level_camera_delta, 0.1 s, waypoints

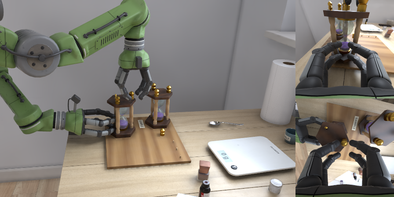R -33 348 812, 0 100 0, 93 0 36, 23, tips 18 -19 147, 18 19 146, -18 19 147, -18 -19 146. L -109 458 811, 95 16 26, 27 -1 -96, 13, tips 18 15 146, 18 -15 146, -18 -15 146, -18 15 146. Base. Camera 506, 1 41 91, 100 -4 0

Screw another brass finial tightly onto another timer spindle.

R507500504500457500501t500500500i500500500m500500499r500500500 L497509503500500502501i500499501m500499501r500500501 B500500500
